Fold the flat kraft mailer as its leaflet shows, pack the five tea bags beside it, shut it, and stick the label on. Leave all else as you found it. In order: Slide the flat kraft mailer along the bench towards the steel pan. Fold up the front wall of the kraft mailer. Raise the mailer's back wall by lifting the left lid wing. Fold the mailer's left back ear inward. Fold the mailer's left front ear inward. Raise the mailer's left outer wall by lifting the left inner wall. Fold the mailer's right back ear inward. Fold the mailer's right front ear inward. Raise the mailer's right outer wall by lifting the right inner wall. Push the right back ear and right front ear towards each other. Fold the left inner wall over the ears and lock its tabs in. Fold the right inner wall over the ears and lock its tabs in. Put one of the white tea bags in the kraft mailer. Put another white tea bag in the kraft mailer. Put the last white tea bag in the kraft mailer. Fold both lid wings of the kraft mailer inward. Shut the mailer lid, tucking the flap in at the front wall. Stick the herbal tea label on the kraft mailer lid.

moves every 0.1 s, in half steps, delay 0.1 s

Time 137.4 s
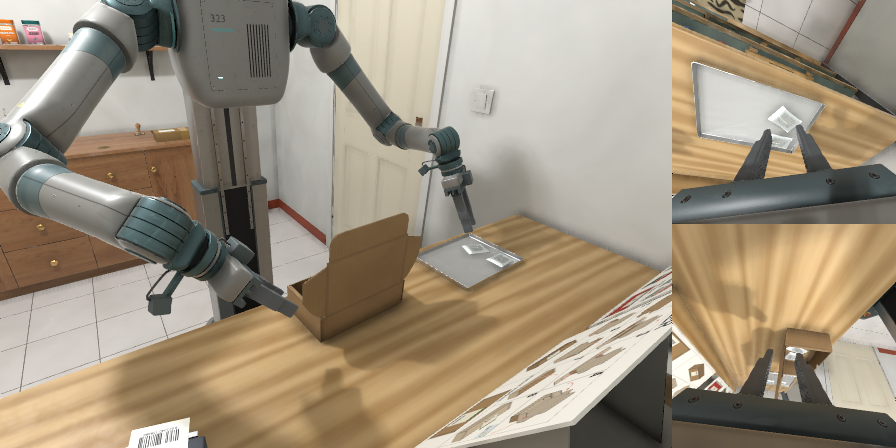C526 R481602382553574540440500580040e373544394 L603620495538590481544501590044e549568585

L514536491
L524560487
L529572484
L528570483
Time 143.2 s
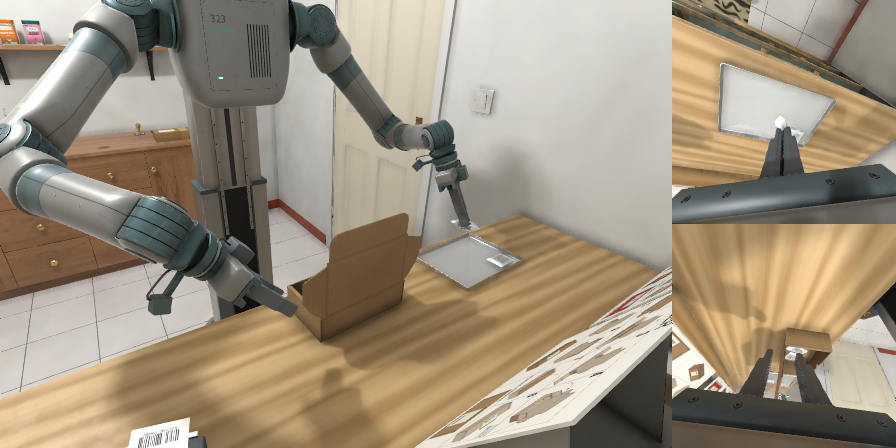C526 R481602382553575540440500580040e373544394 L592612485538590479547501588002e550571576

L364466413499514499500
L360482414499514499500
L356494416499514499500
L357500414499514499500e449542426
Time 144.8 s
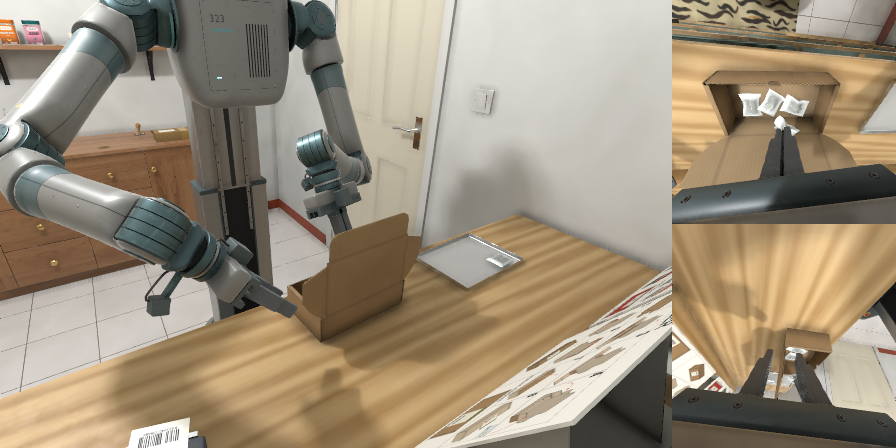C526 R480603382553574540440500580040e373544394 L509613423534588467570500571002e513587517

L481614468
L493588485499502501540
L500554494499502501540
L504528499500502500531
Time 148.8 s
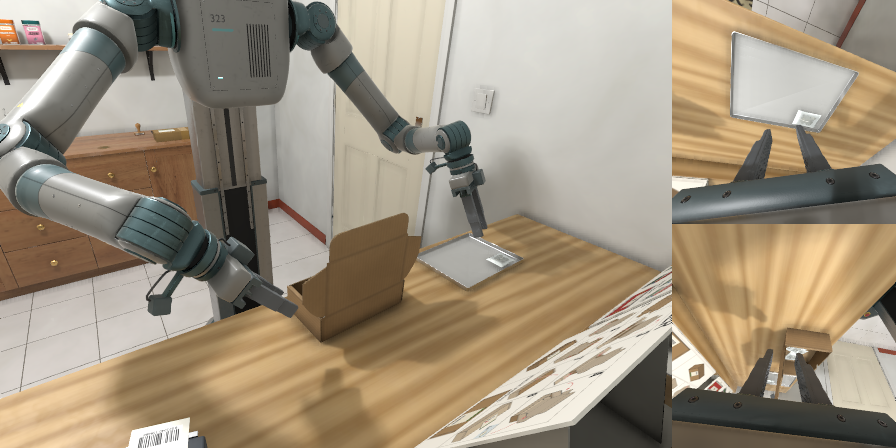C526 R481602382553575540440500580040e373544394 L607615475537590478549501587044e556568568

L549536533
L519516512
hold
hold
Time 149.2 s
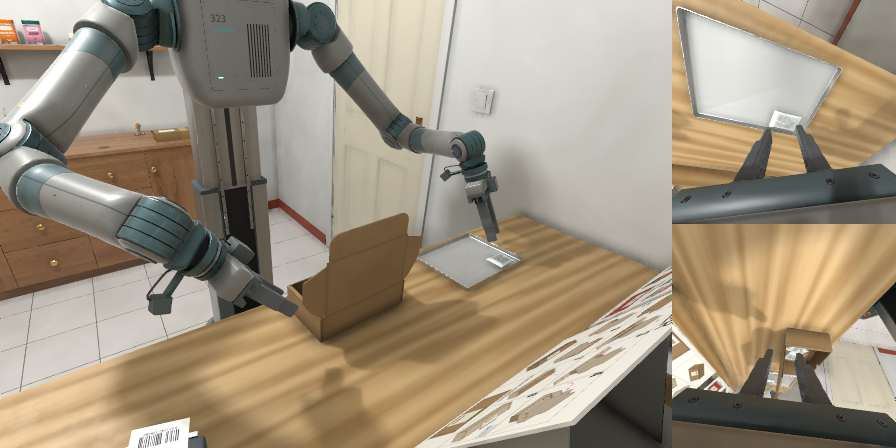C526 R481602382553575540440500580040e373544394 L615620481537590479547501588044e556567570

hold
hold
hold
L499504496
hold
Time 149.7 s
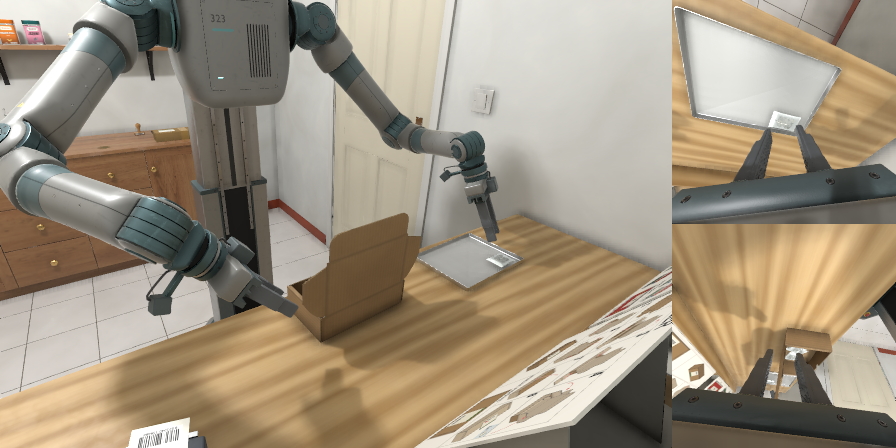C526 R481602382553575540440500580040e373544394 L615620481538590479547501588044e556567570

hold
hold
hold
L513532490
L522560483
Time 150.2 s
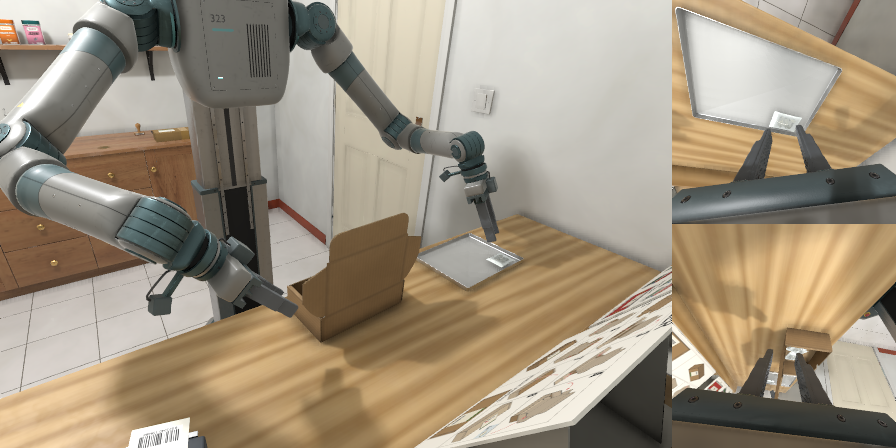C526 R481602382553574540440500580040e373544394 L615621481538590479547501588044e556567570

L528576480
L528572480500502500500
L525562483
L521552487
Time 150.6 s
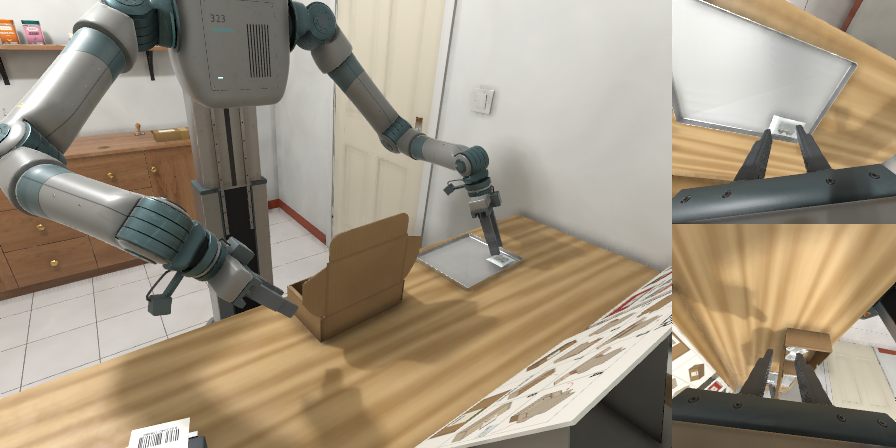C526 R481602382553575540440500580040e373544394 L619632478537590479548501588044e554570564

L515536490
L508522494
hold
hold
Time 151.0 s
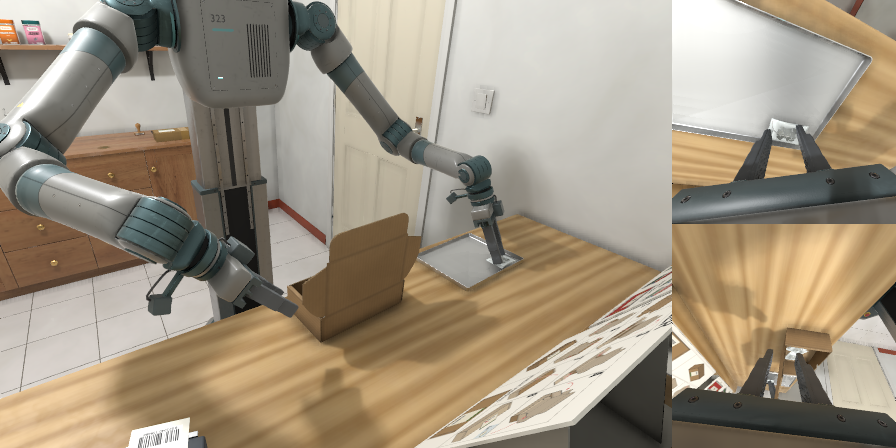C526 R481602382553575540440500580040e373544394 L621636477537590478548501588044e554570562

hold
L501504499501500499496
hold
L501504499500500500496
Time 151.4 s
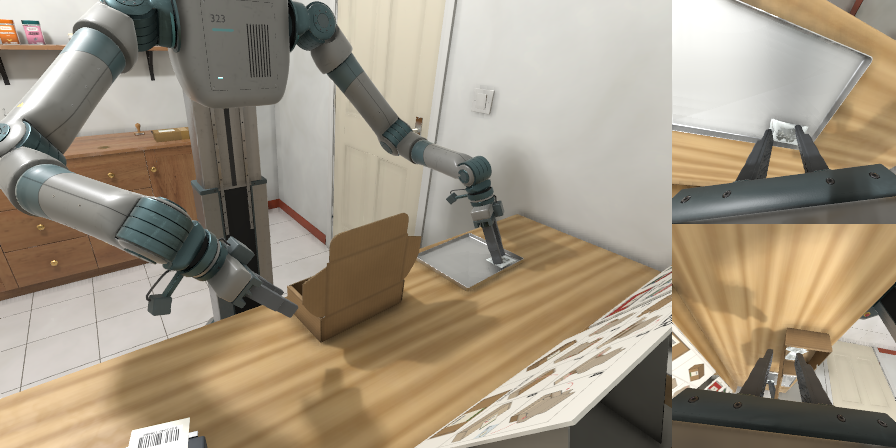C526 R481602382553574540440500580040e373544394 L621636477538590479548501588040e554570562

hold
L501504499501500501496
hold
L501504499500500500496
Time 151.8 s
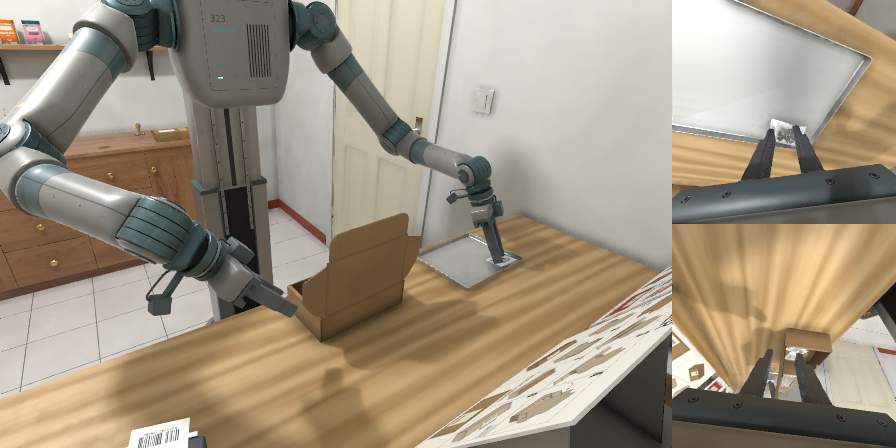C526 R481602382553574540440500580040e373544394 L621636477537590479548500588032e554570562

hold
L500504497500500500496
hold
L503504497500500500496
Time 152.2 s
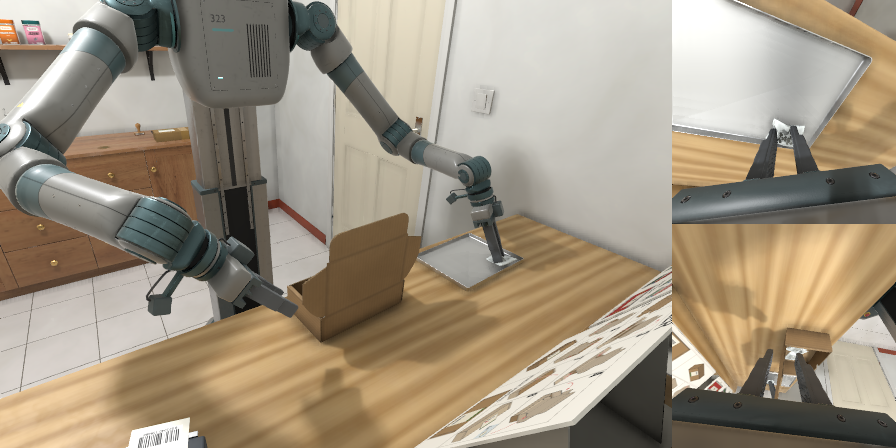C526 R481602382553574540440500580040e373544394 L621636477537590479548501588025e554570562

L503504497
L503504497500500500496
hold
L501504499500500500496
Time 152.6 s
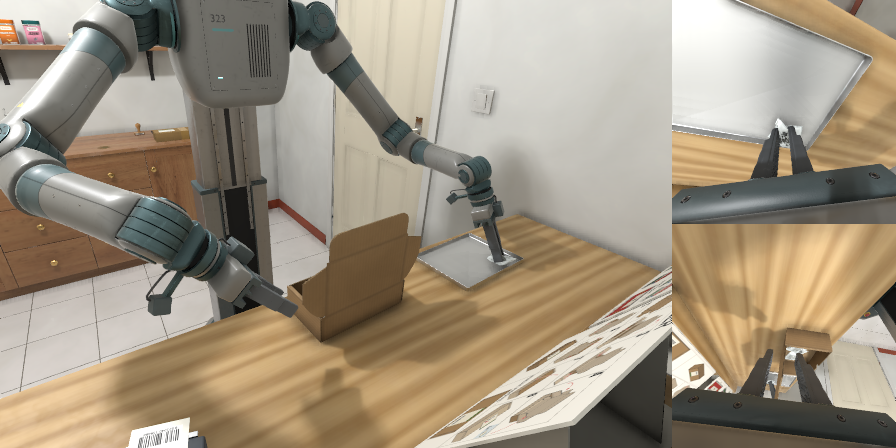C526 R481602382553574540440500580040e373544394 L621636477537590479548501588017e554570562

hold
L501504499500500500497
hold
L501504499501500501497
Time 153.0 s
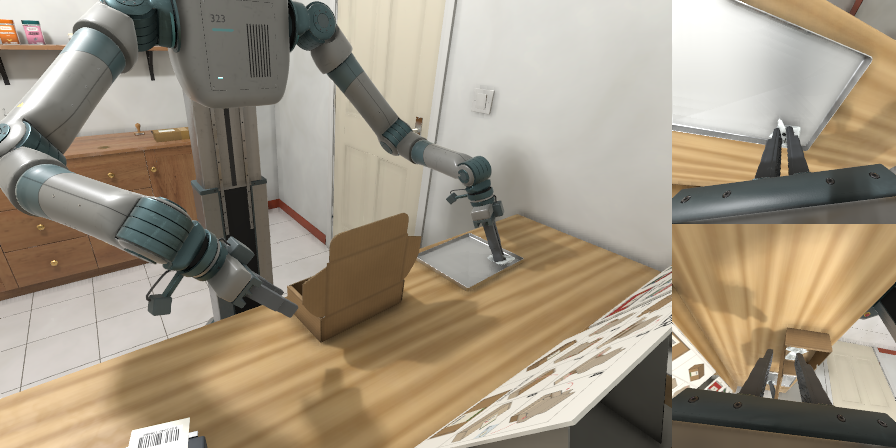C526 R481602382553574540440500580040e373544394 L621636477537590479548501588010e554570562

hold
L500504497500500500497
hold
hold
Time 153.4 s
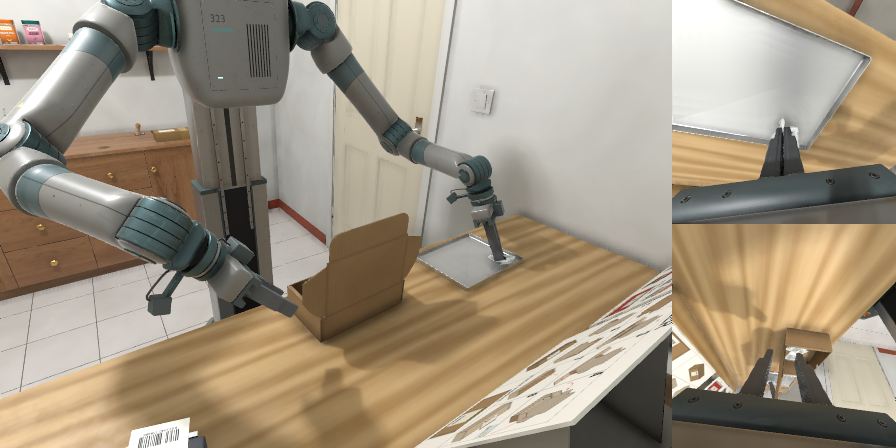C526 R481602382553574540440500580040e373544394 L621636477537590479548501588002e554570562

hold
L501496499
L500480497501500501505
L491456497
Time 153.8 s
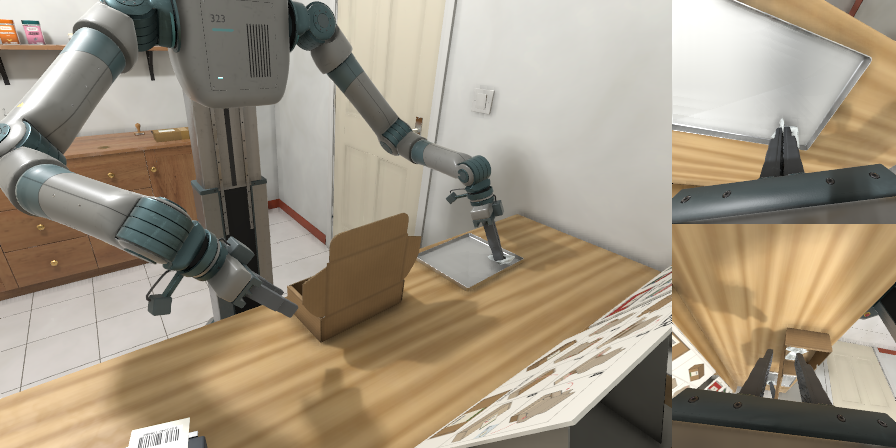C526 R481602382553574540440500580040e373544394 L621635477537590479548501588002e554570562

L474432492
L457418492e510484538
L445410491e509486537
L449424492e508488532
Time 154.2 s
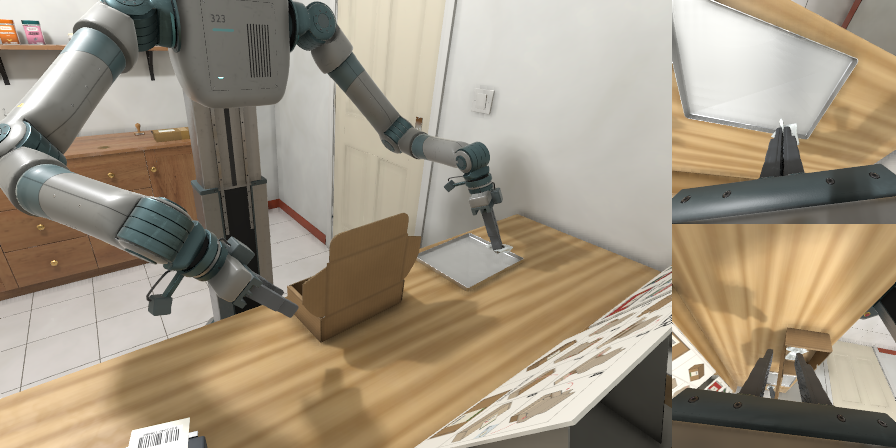C526 R481602382553574540440500580040e373544394 L616622477537590479548500588002e556568565

L467452493e503492525
L484480496e500494520
Le500496517
hold
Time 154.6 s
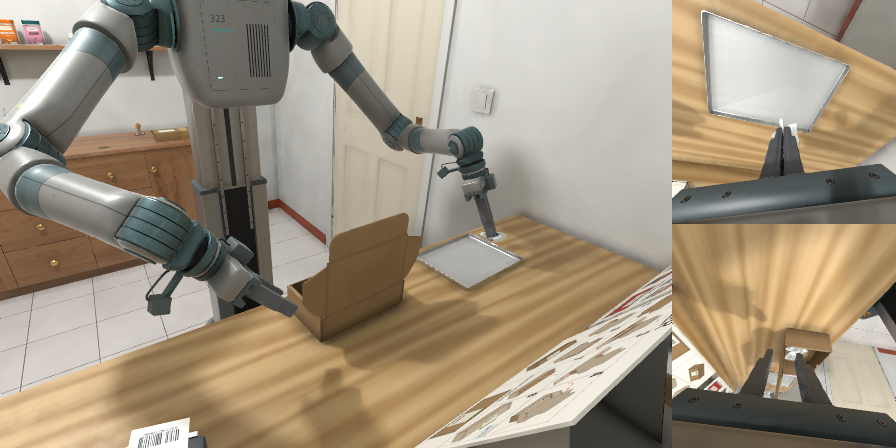C526 R481602382553574540440500580040e373544394 L611616476537590479548501588002e556567566

hold
hold
L461480468499504499500
L421458440499508499500
L380446425499512499500
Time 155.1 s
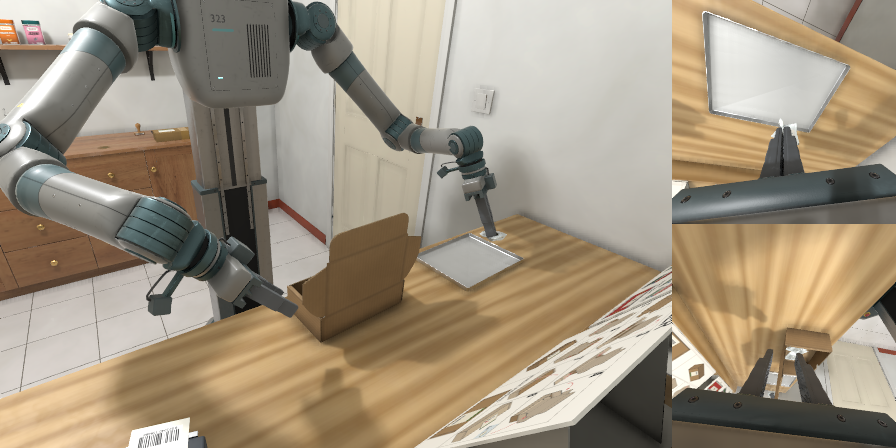C526 R481602382553575540440500580040e373544394 L609614474537590478549501587002e556568564

L359452430499512499500
L344468446499514499500
L335484463499514499500
L331496475500514500500
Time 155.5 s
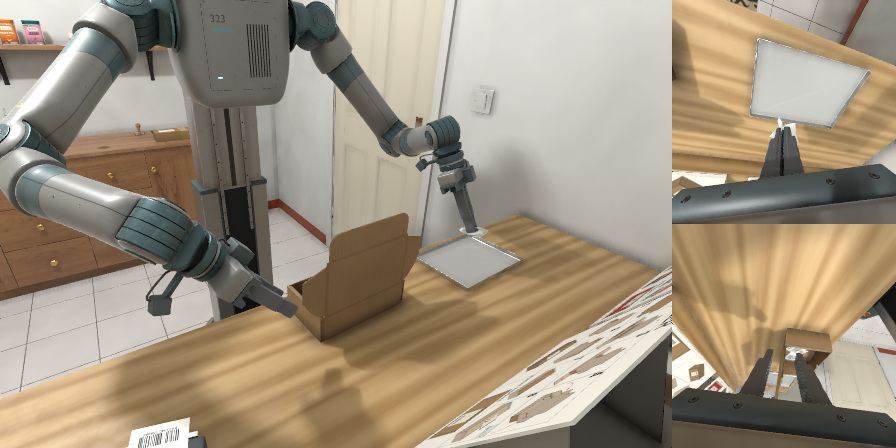C526 R481603382553574540440500580040e373544394 L586607464537590475555501584002e550573558

L330502480500514500500e443542495
L330506468500514500500e440542478
L335506451499514499500
L346508429499514499500
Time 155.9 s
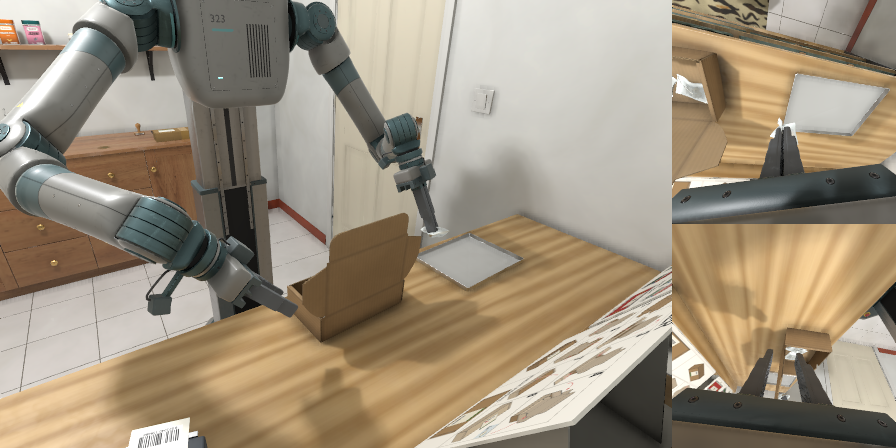C526 R481602382553574540440500580040e373544394 L559606460536589472561500579002e541580554

L356510407499514499500
L366512392499514499500
L373516384497514500500e429522395
L381532384497514500500e432516406
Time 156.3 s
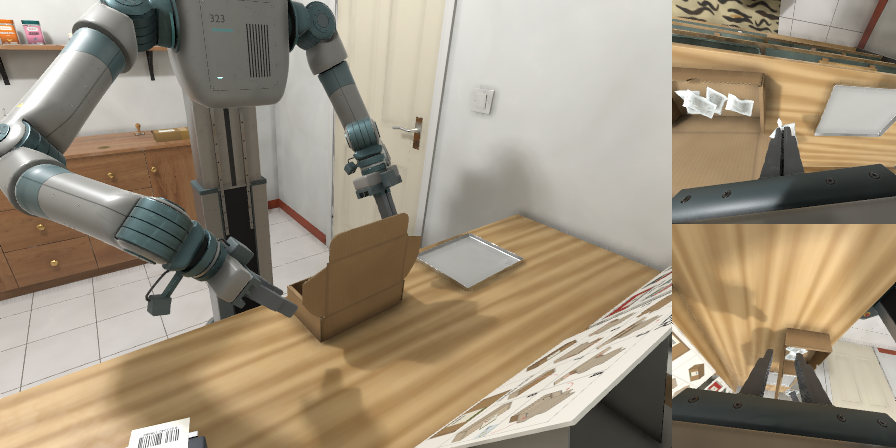C526 R480602382553574540440500580040e373544394 L535607446535588469567500574002e529586537

L394556391497512500500
L422596411
L452624434499506501500
L478618462
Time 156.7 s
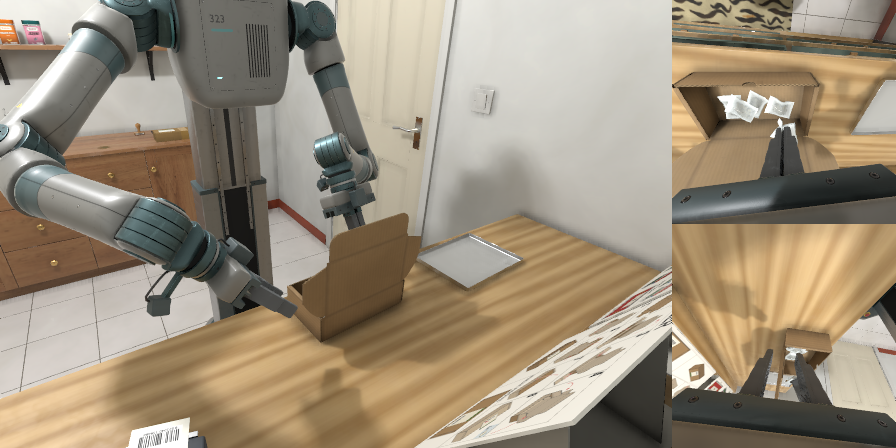C526 R480602382553574540440500580040e373544394 L519617430534588467571500571002e519588527

L493592482499502501540
L500556494499502501540
L501528499500502500525
L503512500
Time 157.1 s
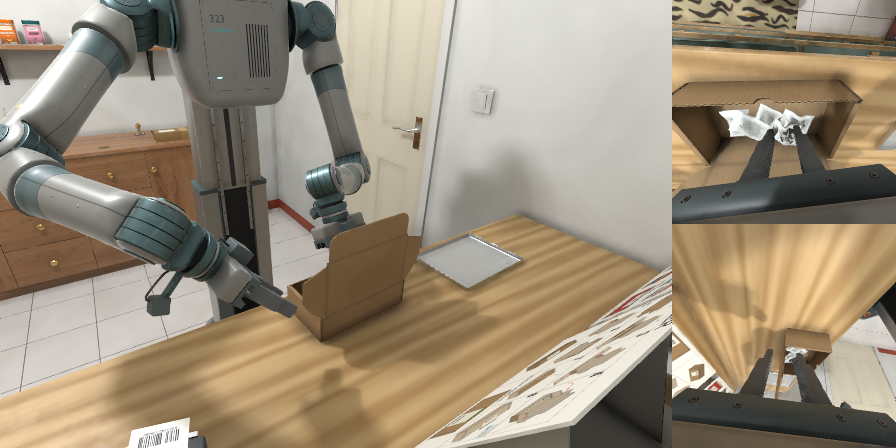C526 R480602382553574540440500580040e373544394 L517630426533588466571500570044e516589528

L503506500500500500500
hold
hold
hold
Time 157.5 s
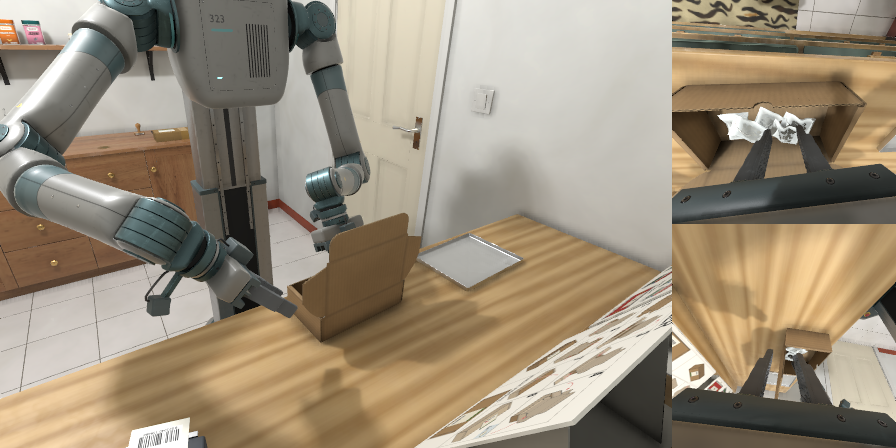C526 R480602382553574540440500580040e373544394 L517631427533588466572500570044e516589528

hold
hold
L506504500
hold
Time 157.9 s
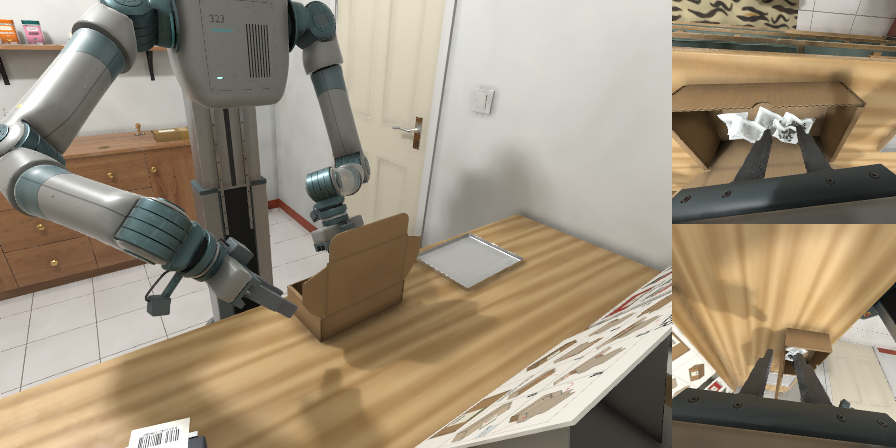C526 R480602382553574540440500580040e373544394 L517631427533588466571500570044e516589528

hold
hold
hold
hold
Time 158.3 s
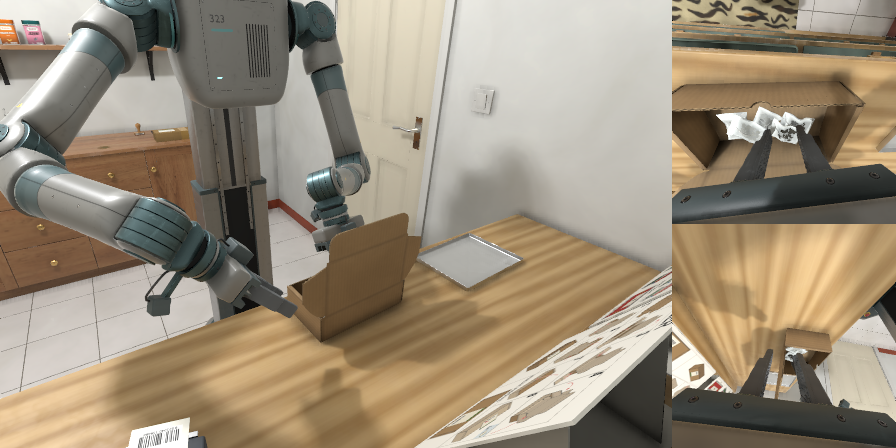C526 R480602382553574540440500580040e373544394 L517631427533588466571500570044e517589529

L503464503500520500500e536492518
L504424510500538500496e567480523
L513394524500554500500
L525394541500562500500
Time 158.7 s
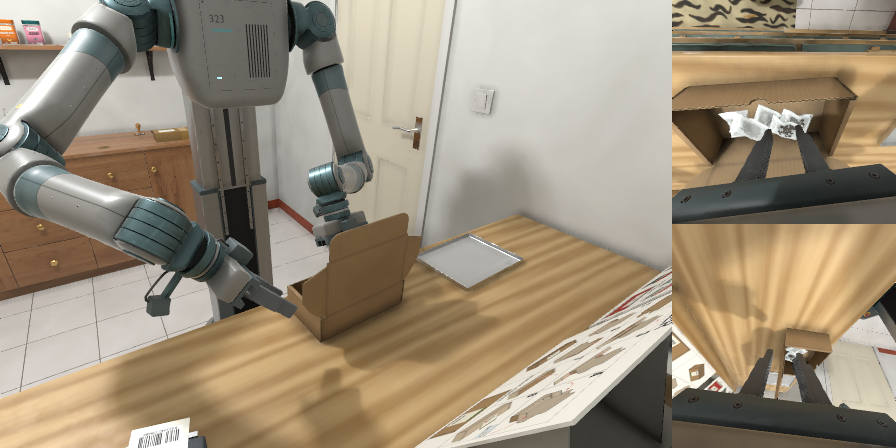C526 R480602382553574541440500580040e373544394 L518624427529588462579500561040e525586531

L550420554500564500500
L576450560500564500500
L596480562501562501500
L607494559501560501500
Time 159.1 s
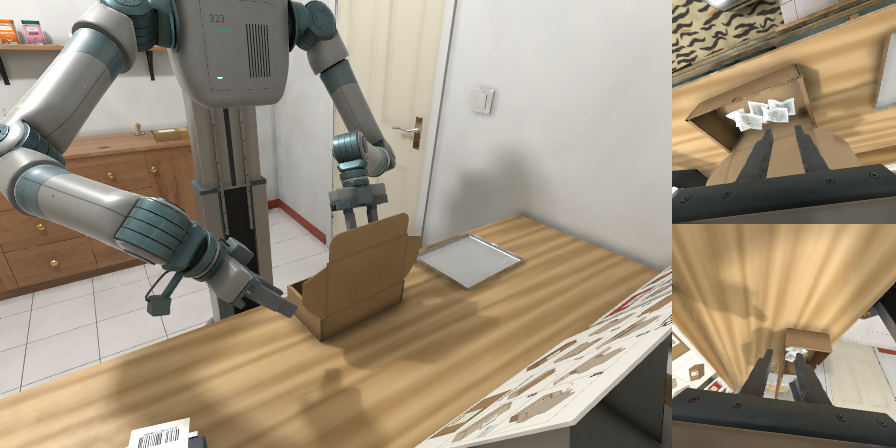C526 R480602382553574540440500580040e373544394 L525611436515588455595500531040e545578543

L613502559501560501500
L611502555500560500500
L601496542500566500500
L587486523500574500500
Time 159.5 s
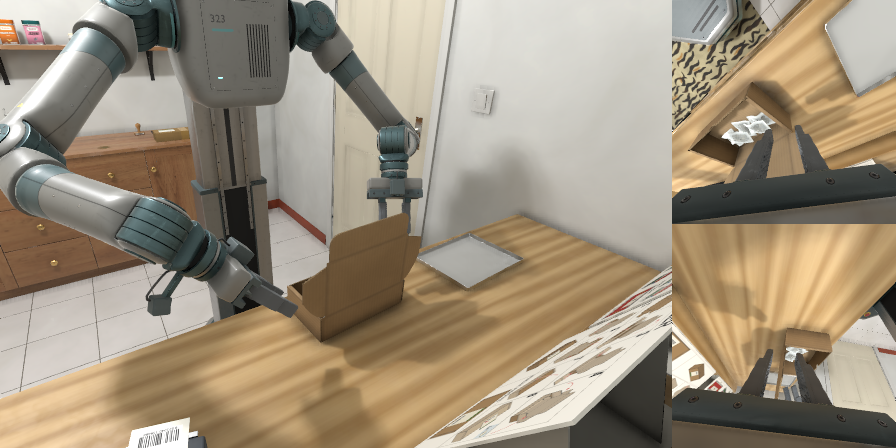C526 R481602382553574540440500580040e373544394 L543611445499588453600500497040e562563558

L568476502503584500500
L554470485504590499500
L542466474504594499500
L535464470504590499500
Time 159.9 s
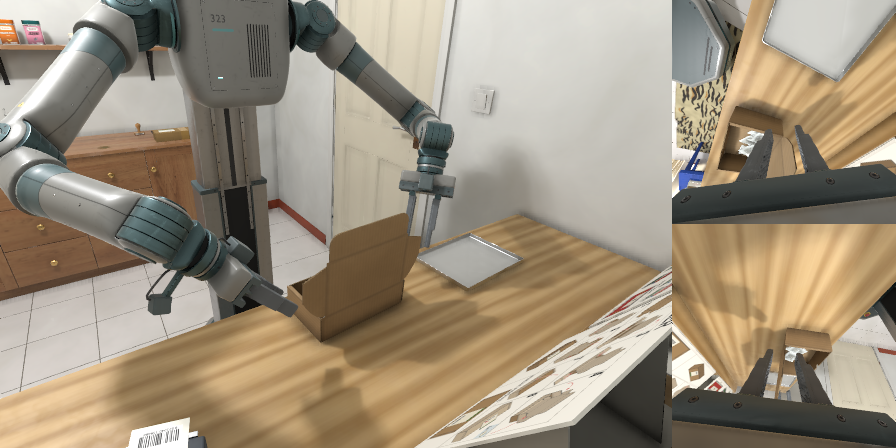C526 R481602382553575540440500580040e373544394 L554607446479589460589500454040e573550554

L522472477503566500500
L511484486500538500500
hold
hold
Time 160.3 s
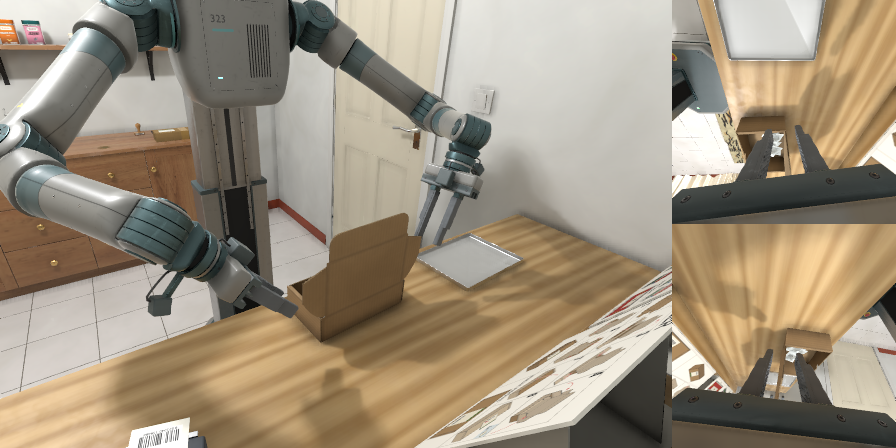C526 R481603382553574540440500580040e373544394 L557603443467590470568501426040e575546545

hold
hold
R520516520500502500500 L480516478
R537526539500504500500 L460526461500498500500
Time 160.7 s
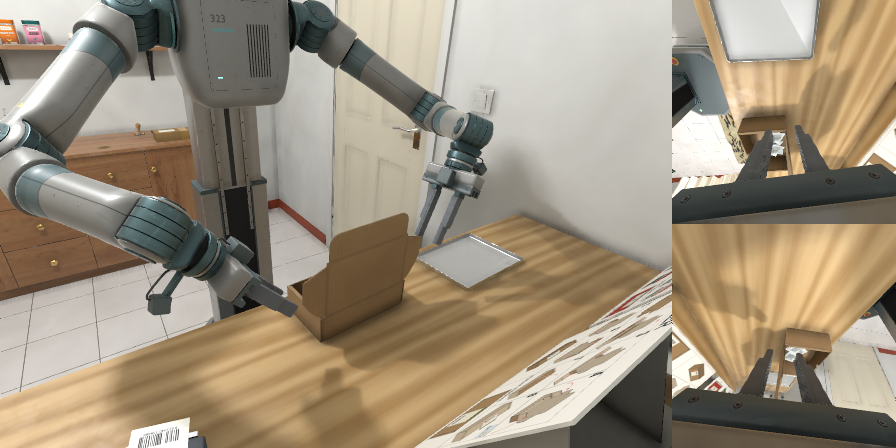C526 R481602382553575540440500580040e373545394 L557602443467589470567500426040e575547545

R550532552500504500500 L447532451
R552528545 L451530453501498499500
R546524533 L461524460
R536520524 L471518469
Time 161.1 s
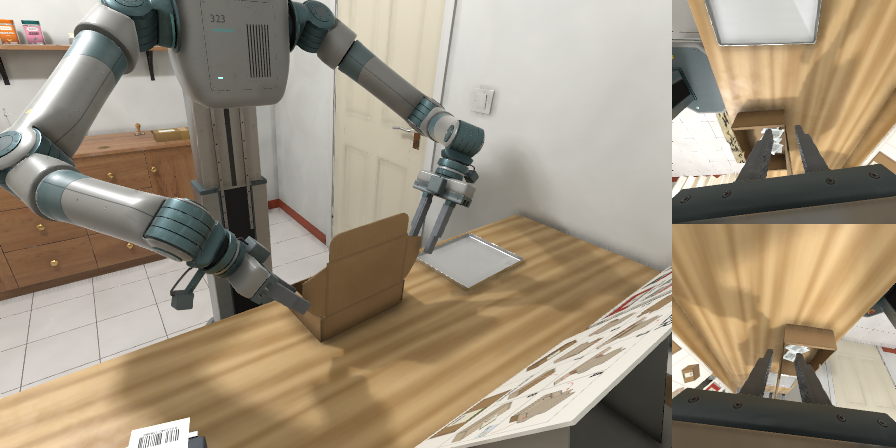C526 R488606389554575539441500581040e377548396 L549606436467590470567500426040e571551538

R523514514 L483514480
R511508505500500500460 L491508489500500500460
hold
hold
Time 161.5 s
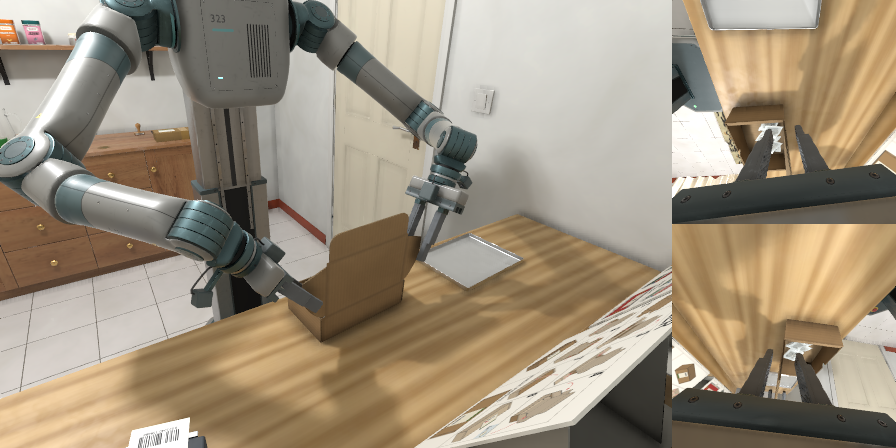C526 R491608392554575539441500581013e379549397 L546608433467590471567500426020e570552536

hold
R501504496500504500500 L503504497500496500500
R499506501500524500500 L499504501500478500500
R496506507500546500500 L494504503500456500500
